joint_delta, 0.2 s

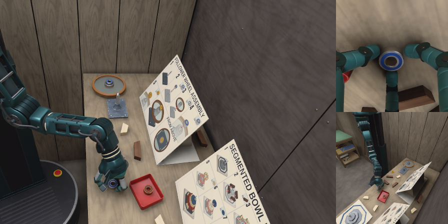R joints -42 14 88 -20 -67 -148, 430 271 16, 0 0 -100, -98 -21 0, 40, tips 0 -28 153, 24 14 153, -24 14 153. Torso joints 718. Base. Camera 868 11 876, -52 53 -67, 58 80 18

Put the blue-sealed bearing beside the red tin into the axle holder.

R500500500500500500491t500505500i495497500m505497500 B500500500
